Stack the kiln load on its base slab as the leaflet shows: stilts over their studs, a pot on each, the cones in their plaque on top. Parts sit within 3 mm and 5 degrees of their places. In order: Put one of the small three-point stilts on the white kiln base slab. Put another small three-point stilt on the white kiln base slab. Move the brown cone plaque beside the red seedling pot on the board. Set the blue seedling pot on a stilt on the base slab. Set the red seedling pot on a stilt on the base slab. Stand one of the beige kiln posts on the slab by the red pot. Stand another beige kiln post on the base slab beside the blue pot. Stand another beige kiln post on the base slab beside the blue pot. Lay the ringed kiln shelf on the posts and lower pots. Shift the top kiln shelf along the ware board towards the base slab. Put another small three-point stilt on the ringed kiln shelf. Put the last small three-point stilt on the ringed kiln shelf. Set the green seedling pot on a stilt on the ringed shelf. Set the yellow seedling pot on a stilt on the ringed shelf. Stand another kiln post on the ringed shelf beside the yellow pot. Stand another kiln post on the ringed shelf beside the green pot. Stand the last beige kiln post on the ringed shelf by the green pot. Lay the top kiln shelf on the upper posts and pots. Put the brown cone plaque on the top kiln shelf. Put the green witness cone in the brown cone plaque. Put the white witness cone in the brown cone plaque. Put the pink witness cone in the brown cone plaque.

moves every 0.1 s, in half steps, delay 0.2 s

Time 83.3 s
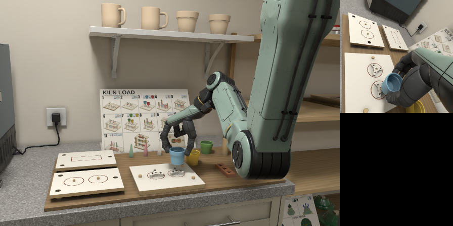C512 R507578476499600500410499544048t519522649i530590650m508589650r486552567e546547386

hold
R500500500498500501500
hold
hold
R500504500
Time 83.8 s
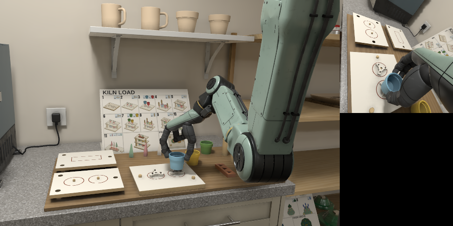C512 R507580475499600499410499543048t519522649i530590650m508589650r486552567e546548386

R500508500503500501500
R500508500
R499506498
R499504498
R500502500
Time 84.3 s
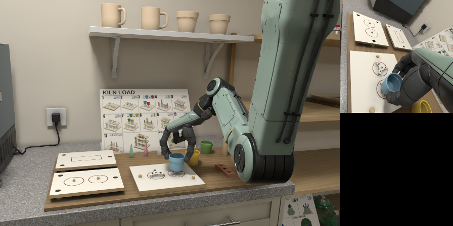C512 R507582475498600500410498543048t519522649i530590650m508589650r486552567e546548385

hold
Rt499512498i500494499
Rt499509499i500495500m500496499
Rt500503500i500498500m500498500
Rt501500500i500501500m500501500
Rt501499500
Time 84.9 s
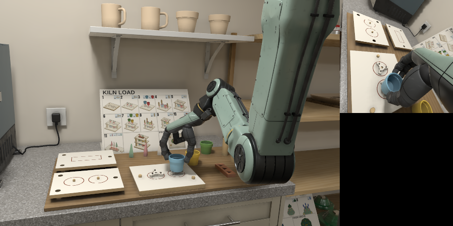C512 R507582475498600500410498543049t519522649i531590650m508590650r486552567e546548385

Ri500501500m500501500
Rt500499500i500501500m500501500
Rt500497500i500503500m500503500
Rt500493500i500507500m500507500r500498503
Rt500493500m500507500r500497507
Rr500497508
Rt500498500i500502500r500498507
Rr500499505
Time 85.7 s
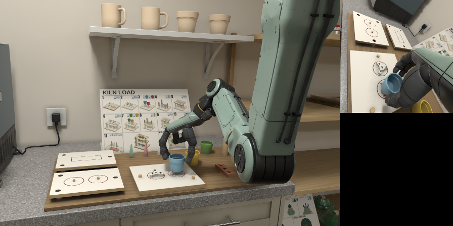C512 R507582475498600500410498543065t519514649i531598650m508598650r486549572e546548385

Rr500500504
hold
hold
R503480501
R510462502
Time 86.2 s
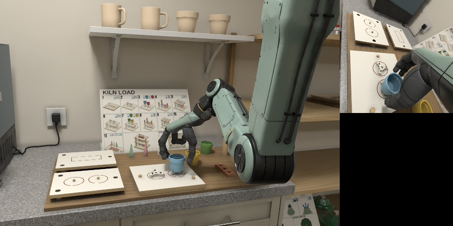C512 R507582475498600500410498543067t519513649i531599650m508599650r486548579e546548385

R529456508500502500500
R549458518
R566478525499502498500
R579498527499504498500
R587508530499506498500
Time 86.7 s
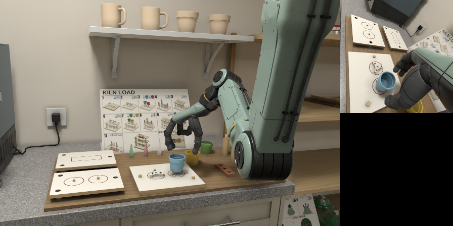C512 R515573478498600501410498544067t519513649i531599650m508599650r486548580e548547390

R592512532
R595514533499504498500
R598512534499506498500
R597512532499506498500
R595512533501504497500
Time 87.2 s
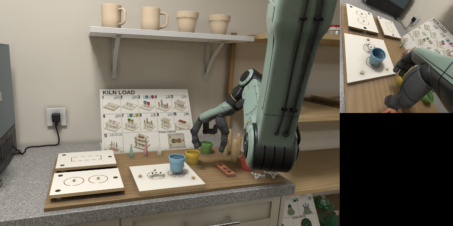C512 R540576487498600500412499548067t519513649i531599650m508599650r486548580e555544398

R595512533501504497500
R592510532501504497500
R581510526501504497500
R565510521501504497500
R541518515
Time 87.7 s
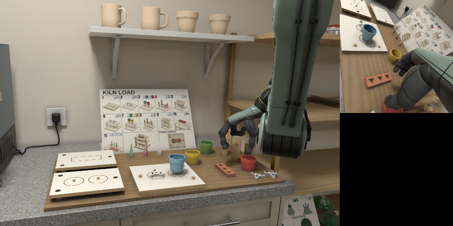C512 R567579496499600500414499551067t519513649i531599650m508599650r486548580e565539407

R522524507
R508516503
hold
R500500500500502500500
hold
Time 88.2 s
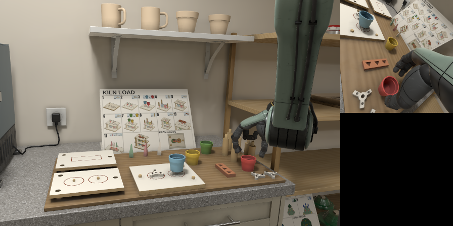C512 R575583498500600500415500552067t519513649i531599650m508599650r486548580e568537410

hold
R498514501
R498528501
R499530498
R499522498
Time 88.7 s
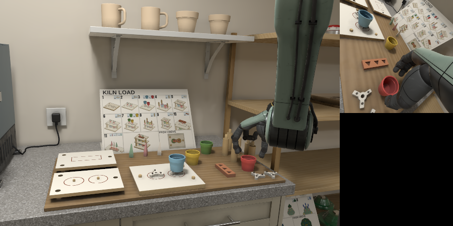C512 R575586498499600500415500553067t519513649i531599650m508599650r486548580e568538409

R500512500
R500504500
R500500500501500497500
Rt500502500i500498500m500498500
Rt500505500i500495500m500495500
